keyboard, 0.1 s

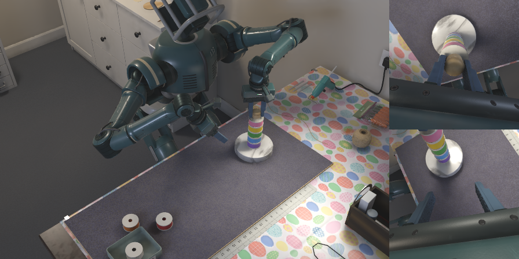R 52 1108 1197, 55 80 24, 40 0 -92, 76. L 196 1108 1295, 0 100 0, -100 0 -9, 32. Base. Camera 1306, -2 67 74, 100 3 0

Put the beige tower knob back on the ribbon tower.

L> f1 s1 e12 x11
